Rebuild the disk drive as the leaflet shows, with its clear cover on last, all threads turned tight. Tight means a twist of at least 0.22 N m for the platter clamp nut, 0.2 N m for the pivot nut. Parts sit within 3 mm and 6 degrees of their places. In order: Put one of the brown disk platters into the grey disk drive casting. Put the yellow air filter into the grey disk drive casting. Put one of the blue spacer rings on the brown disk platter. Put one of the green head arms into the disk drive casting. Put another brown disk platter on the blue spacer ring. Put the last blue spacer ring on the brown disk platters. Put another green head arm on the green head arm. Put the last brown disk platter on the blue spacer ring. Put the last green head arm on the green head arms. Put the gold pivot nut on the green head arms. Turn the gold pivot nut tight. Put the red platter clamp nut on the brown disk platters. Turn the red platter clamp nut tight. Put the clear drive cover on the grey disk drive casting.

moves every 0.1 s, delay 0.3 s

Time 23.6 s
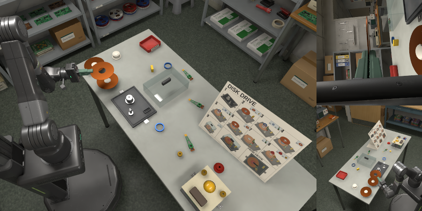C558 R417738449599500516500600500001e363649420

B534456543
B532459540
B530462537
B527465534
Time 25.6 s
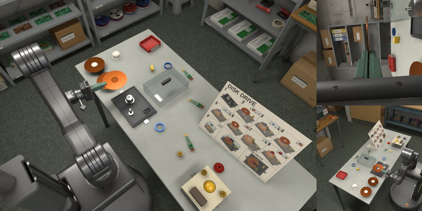C558 R436738431588500548500600500001e392650388

R517519480500491500500
R514512487
R508506494
R503502498500500500500
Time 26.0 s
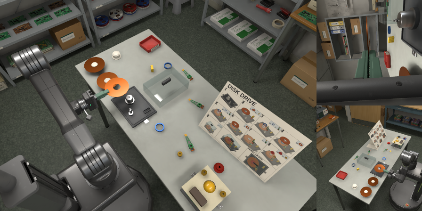C558 R440747421580500560500600500001e389658394

hold
hold
R512507500
R522517500
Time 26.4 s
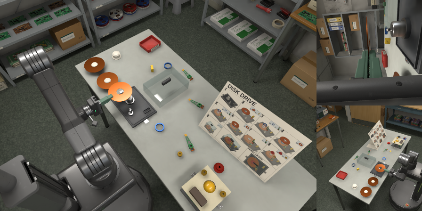C558 R443749419579500561500600500001e389661396

R527523501
R524525501500499500500
R514522500
R505517499
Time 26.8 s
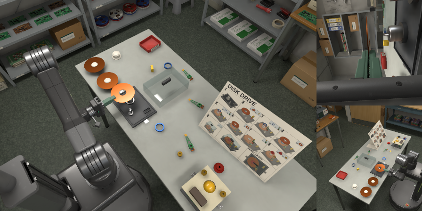C558 R449754419579500561500600500001e395669406

R500511499
R500508499
R500505499
hold
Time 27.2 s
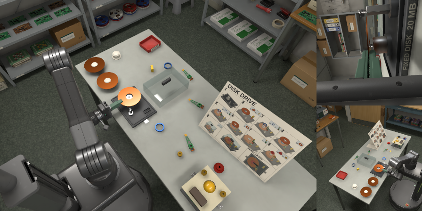C558 R454763419579500562500600500001e398680414

hold
hold
R501499499
hold
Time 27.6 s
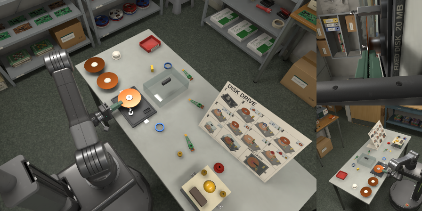C558 R454765419579500562500600500001e398681414

R501498499
hold
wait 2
R500503499
R500507499
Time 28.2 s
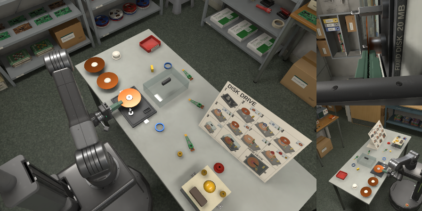C558 R454765419579500562500600500001e398681414

R501508499
R501507499
hold
R501501499500500500510
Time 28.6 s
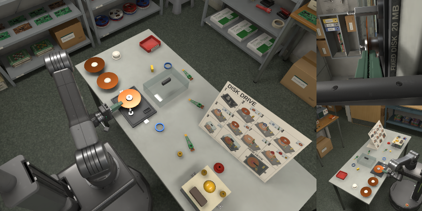C558 R454767419579500562500600500001e397684415

R501500499501500501507
hold
R500499499500501500500
hold
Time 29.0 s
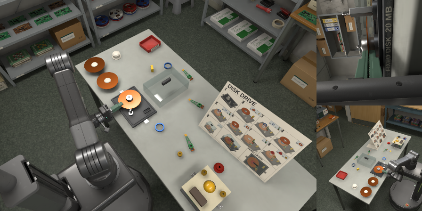C558 R454768419578500562500600500004e397685416

hold
hold
hold
R496500495
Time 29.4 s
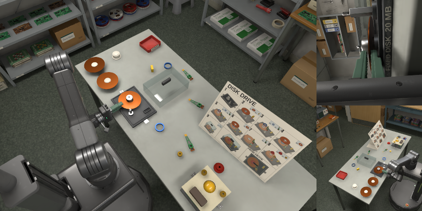C558 R454768419579500561500600500007e397685415

R490500491
R484499487
R481497484500500500529
R477489483502502501500
R476478484505505502500
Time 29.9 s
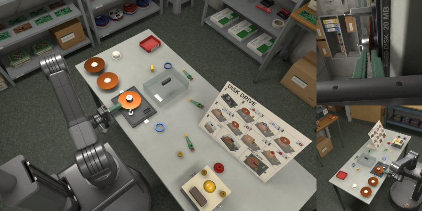C558 R450768416579500561500600500007e388685411

R480462490512514505500
R487451498519523510500
R500453510525530513500
R513462520529534513500
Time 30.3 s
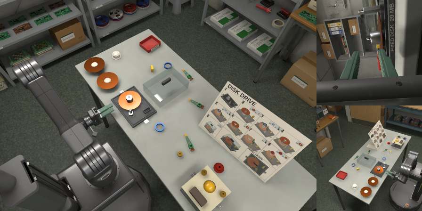C558 R440758410585498553497599510036e373672392

R523472528531535513500
R528480531531535513500
R531488533531535513500
R531493534531535513500
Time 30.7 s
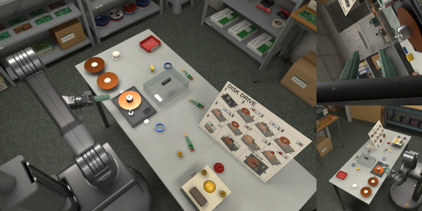C558 R443741417600505507492585553036e392652389

R531498535531534512500
R530503536531533512500
R530506537531533512500
R530508538531534513500
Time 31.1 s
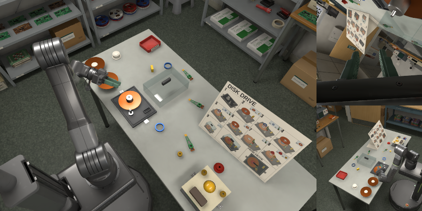C558 R456738433587532463516552584036e413649397

R529512540532533513500
R528514542532533512500
R528516542532533513500
R529518543533532514500
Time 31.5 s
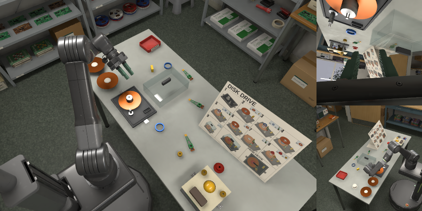C558 R469742450553568450555517582036e431651403

R529520545533531513500
R529524546531529513500
R528529543525522510500
R525531537518514507500
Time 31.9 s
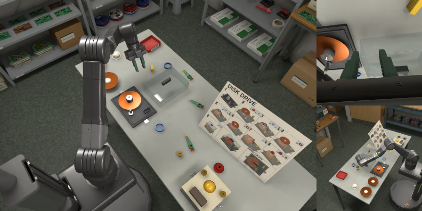C558 R482750470516595473587499549036e448654406

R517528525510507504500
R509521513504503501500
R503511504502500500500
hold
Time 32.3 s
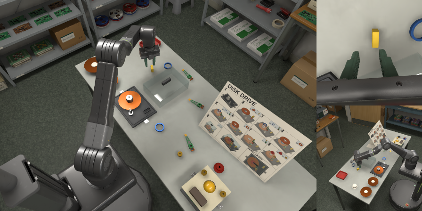C558 R493763486500600498597500525036e459663411

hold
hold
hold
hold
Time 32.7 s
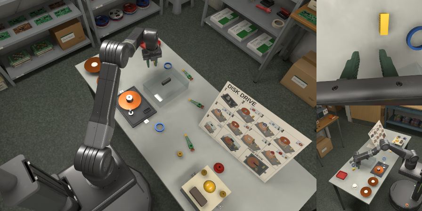C558 R494766488500600500597500525036e460665412

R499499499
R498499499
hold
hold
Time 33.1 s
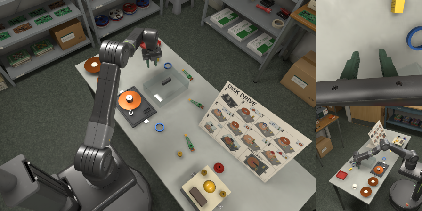C558 R494766488500600500597500525036e460665412

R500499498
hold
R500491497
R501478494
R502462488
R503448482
